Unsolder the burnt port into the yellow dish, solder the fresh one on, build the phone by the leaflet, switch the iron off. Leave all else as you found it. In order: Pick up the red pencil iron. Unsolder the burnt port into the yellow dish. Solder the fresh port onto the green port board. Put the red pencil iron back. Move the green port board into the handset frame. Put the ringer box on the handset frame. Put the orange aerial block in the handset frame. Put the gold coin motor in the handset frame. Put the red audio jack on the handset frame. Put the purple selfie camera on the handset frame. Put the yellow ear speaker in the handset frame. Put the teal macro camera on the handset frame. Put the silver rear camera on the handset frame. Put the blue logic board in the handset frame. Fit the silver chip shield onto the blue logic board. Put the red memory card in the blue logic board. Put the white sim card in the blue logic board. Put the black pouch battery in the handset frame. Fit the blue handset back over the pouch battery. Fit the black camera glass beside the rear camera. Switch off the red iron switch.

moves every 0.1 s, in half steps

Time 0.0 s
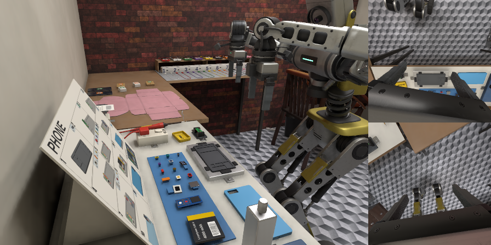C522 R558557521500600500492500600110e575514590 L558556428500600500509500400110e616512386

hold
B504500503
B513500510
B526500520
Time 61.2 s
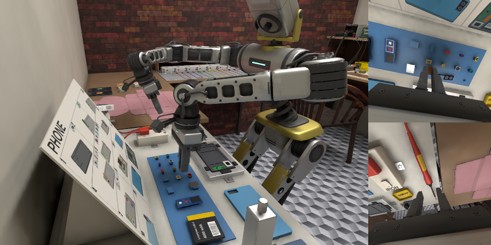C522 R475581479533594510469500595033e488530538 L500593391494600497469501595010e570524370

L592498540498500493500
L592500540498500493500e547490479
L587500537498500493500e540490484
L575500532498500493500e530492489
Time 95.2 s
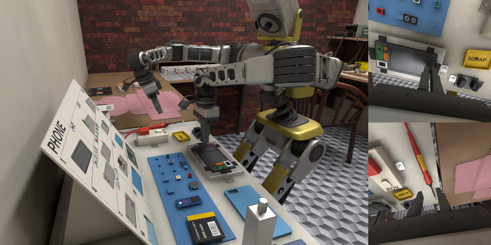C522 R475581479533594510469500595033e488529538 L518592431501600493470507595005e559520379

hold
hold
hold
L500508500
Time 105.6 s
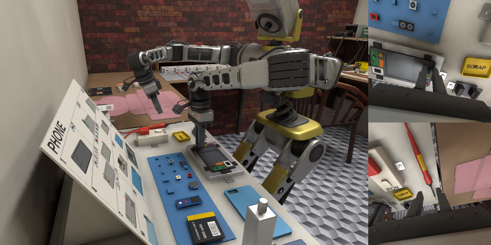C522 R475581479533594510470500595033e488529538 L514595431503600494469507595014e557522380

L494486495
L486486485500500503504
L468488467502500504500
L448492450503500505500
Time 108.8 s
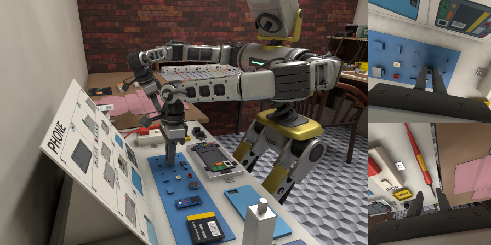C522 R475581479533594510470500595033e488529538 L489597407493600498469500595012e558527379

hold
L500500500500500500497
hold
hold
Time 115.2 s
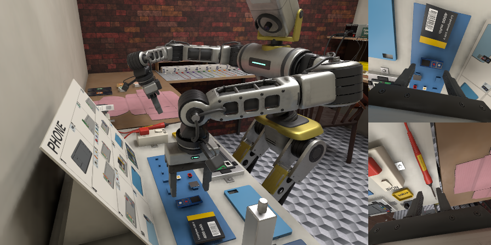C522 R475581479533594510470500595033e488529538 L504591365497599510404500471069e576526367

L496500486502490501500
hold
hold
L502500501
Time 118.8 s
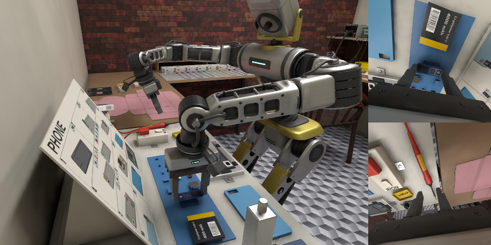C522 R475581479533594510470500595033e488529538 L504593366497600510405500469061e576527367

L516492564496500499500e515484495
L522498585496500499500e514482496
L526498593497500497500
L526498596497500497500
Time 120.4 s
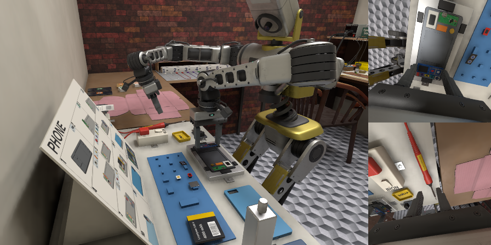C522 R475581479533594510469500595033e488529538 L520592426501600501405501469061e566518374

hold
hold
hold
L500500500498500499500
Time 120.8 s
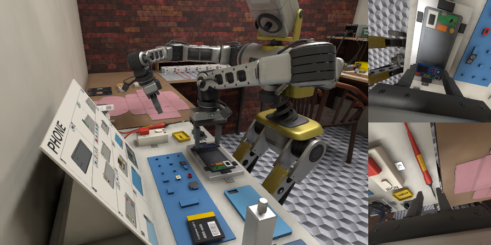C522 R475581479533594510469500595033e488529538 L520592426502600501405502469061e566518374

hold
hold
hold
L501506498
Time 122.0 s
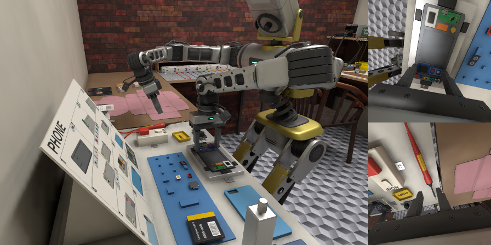C522 R475581479533594510470500595033e488529538 L520595426502600500405502469061e565519375

L495502503
L496502502
L499502502
hold
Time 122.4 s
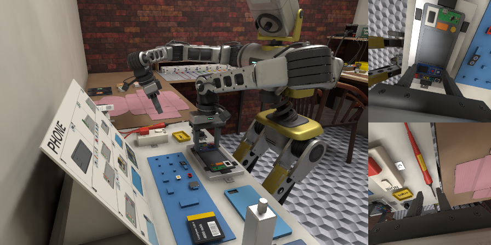C522 R475581479533594510469500595033e488529538 L520595426502600500405502468061e564519375

L497502500500500500505
hold
L500502500
hold
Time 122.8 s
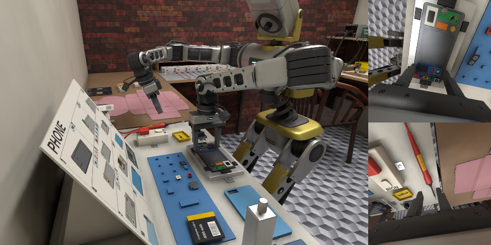C522 R475581479533594510470500595033e488529538 L519595426502600500405502468066e564519375

hold
L500496500
L501490498
L498486490
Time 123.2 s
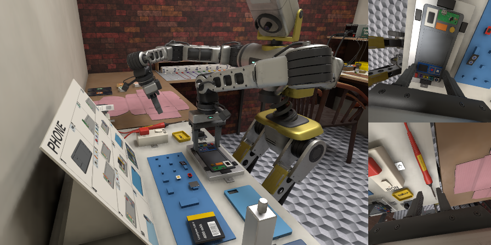C522 R475581479533594510470500595033e488529538 L519595426502600500405502468066e565519375

L494486479500500500497
L486490451
L479494427500500503497
L476496408e539502476
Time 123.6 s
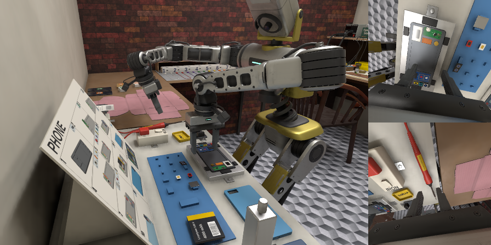C522 R475581479533594510470500595033e488529538 L516592414501600500405501469060e569519372

L475496400500500500497e531502482
L472496397500500500500e526504485
L472498397499500502497
L474498404
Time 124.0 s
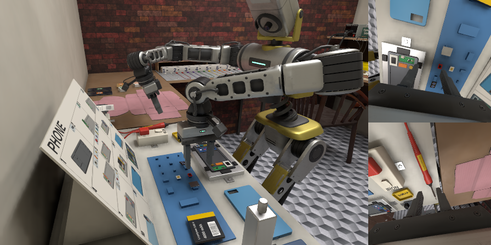C522 R475581479533594510470500595033e488529538 L510592392501600500405501469054e575520368

L478496415499502502497
L484496439
L490498462499500502497
L494500482
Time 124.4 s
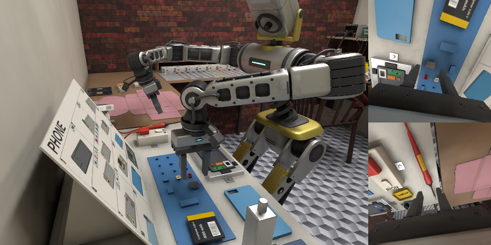C522 R475581479533594510470500595033e488529538 L507591381500600500405500469048e577522367

L498500493500500500497
L500500500500500500500
L500500503500500500497
hold
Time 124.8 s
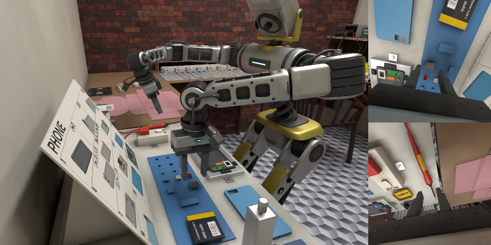C522 R475581479533594510470500595033e488529538 L507591380500600500405500469042e576522367

L500500500500500500497
hold
L500500500500500500497
hold
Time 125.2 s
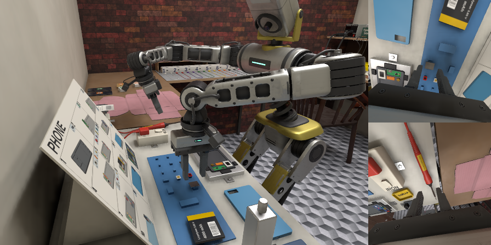C522 R475581479533594510470500595033e488529538 L507591380500600500405500469036e576522367

L500500500500500500497
hold
hold
L500508500
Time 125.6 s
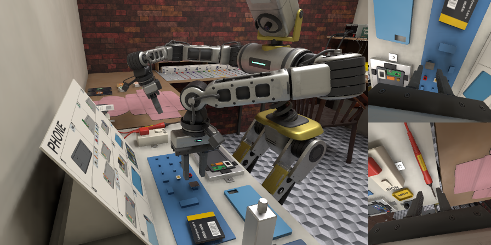C522 R475581479533594510469500595033e488529538 L507591380500600500405500469033e576522367

L501516498
L501520498
L500520500
L500518500
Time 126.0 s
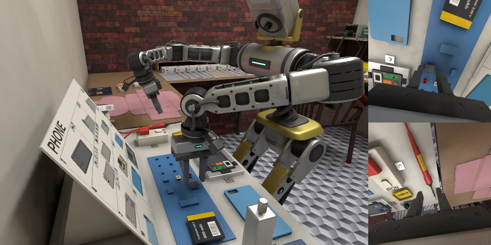C522 R475581479533594510469500595033e488529538 L507595380500600500405500469033e576524367

L500514500
L500510500
L500506500
L500504500
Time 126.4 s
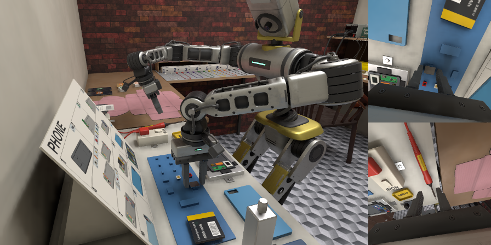C522 R475581479533594510469500595033e488529538 L507597380500600500405500469033e576525367

L500502500500500500497
hold
L500500500500500500497
hold
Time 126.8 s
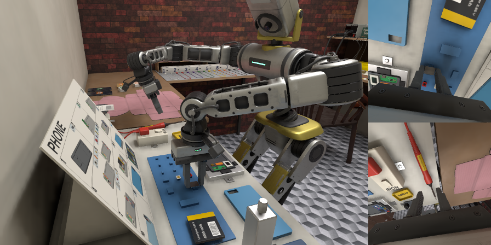C522 R475581479533594510470500595033e488529538 L507597380500600500405500469027e576525367

L500500500500500500497
hold
L500500500500500500497
hold
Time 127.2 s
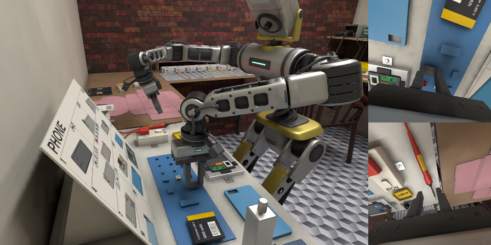C522 R475581479533594510470500595033e488529538 L507597380500600500405500469025e576525367

hold
hold
L500494500
L500486500
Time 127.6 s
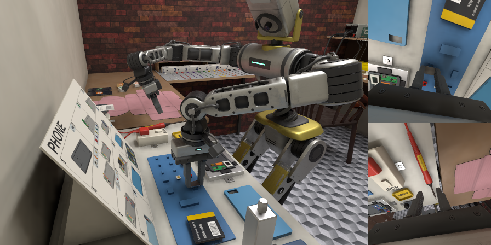C522 R475581479533594510470500595033e488529538 L507597380500600500405500469025e576525367

L502480507e502484501
L506478518
L515484547
L527492576
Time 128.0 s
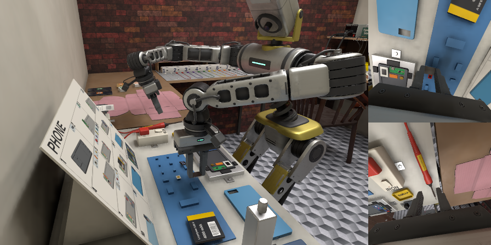C522 R475581479533594510470500595033e488529538 L509593387500600500405500469025e577522367

L534498595
L535498604
L535498606e482484511
L537500605e472482518
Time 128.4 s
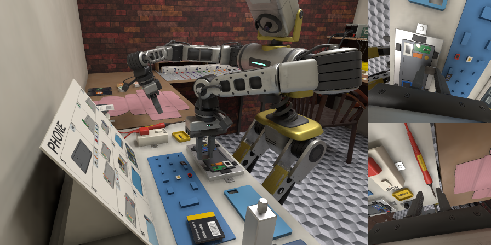C522 R475581479533594510469500595033e488529538 L517592409500600500405500469025e575520368

L536500599
L531498590
L522500566
L515500541
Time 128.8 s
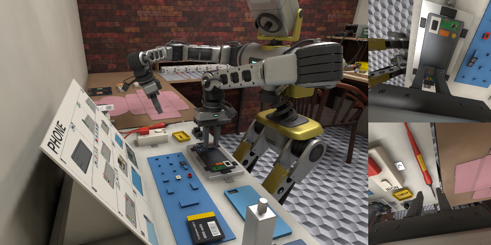C522 R475581479533594510469500595033e488529538 L523592426500600500405500469025e568518373

L507500519
hold
hold
hold
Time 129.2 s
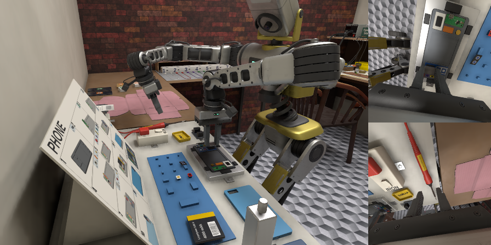C522 R475581479533594510469500595033e488529538 L524592427500600500405500469025e567518373

hold
hold
hold
L500506500502500501500
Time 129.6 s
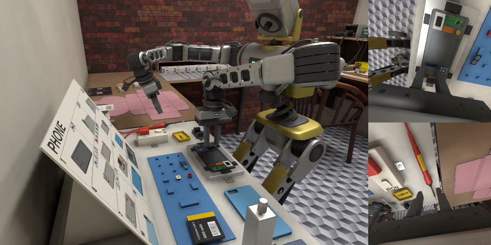C522 R475581479533594510470500595033e488529538 L524592427500600500405500469025e567518373

L499512502500500503500
L499514502
L498512499
L498508499
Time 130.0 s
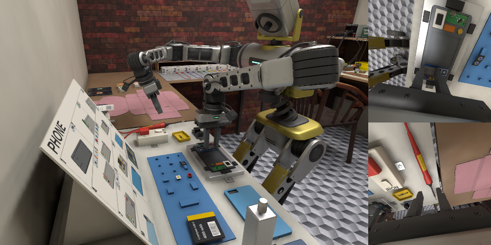C522 R475581479533594510470500595033e488529538 L523595427499600500405499469025e567519373

L500504500
hold
L500502500500500500505
hold
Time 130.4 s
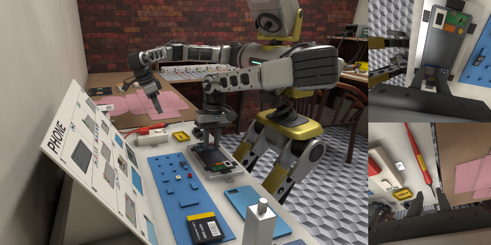C522 R475581479533594510470500595033e488529538 L523595427499600500405499469030e567519373

hold
hold
hold
hold
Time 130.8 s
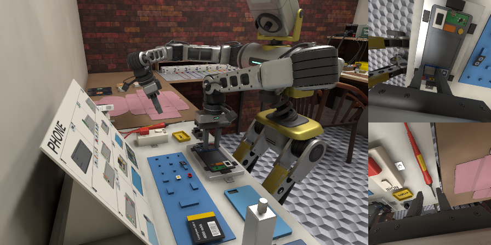C522 R475581479533594510470500595033e488529538 L523595427499600500405499469029e567519373

L500494500
L500488500500500500479
L501490498
L501496498498500499500
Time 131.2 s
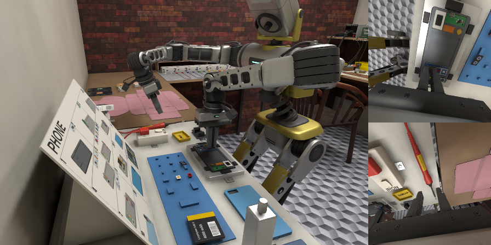C522 R475581479533594510470500595033e488529538 L523594427499600500405499469007e567519373

L500506500
L500514500
L500516500
L500516500
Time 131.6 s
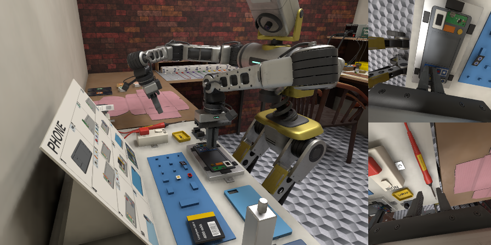C522 R475581479533594510469500595033e488529538 L523595427499600500405499469007e567519373

L500520500
L501522498
hold
L501524498
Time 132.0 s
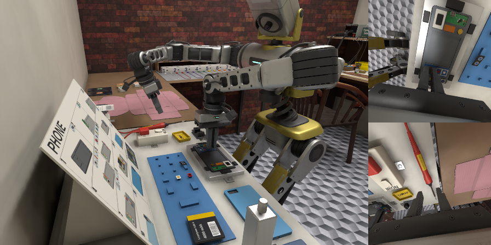C522 R476581479532594510469500595033e488529538 L523595427499600500405499469007e566519373

Le495506503
hold
hold
hold
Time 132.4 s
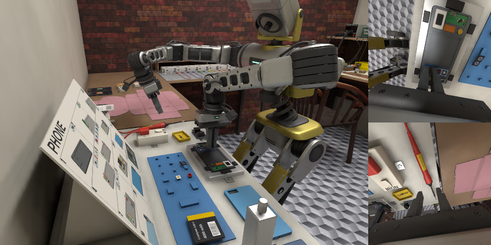C522 R476581479532594510470500595033e488529538 L523595427499600499405499469007e566519373

L501518498
L500510497
L498500496501500498500
L497492492501504498515
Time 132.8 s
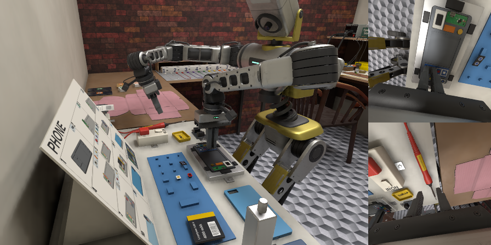C522 R475581479533594510470500595033e488529538 L523595427500600500405500469007e567519373

L490488478500524500500
L485488466499546502500
L481492455500560500500
L476496448500568500500e516504490
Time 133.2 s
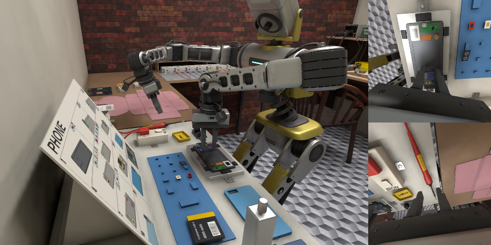C522 R475581479533594510470500595033e488529538 L520593419500600500400500504022e570519371

L474498444500572500500e516502490
L474498444500572500500e516502490
L474498444499572502500
L474498444499574502500
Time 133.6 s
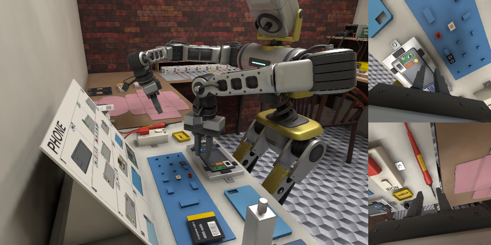C522 R475581479533594510470500595033e488529538 L514592407500600500416500555022e573520369

L474498444500574500500
L474500444500572500500
L478500449500566500500e501504498
L480498456499558502500
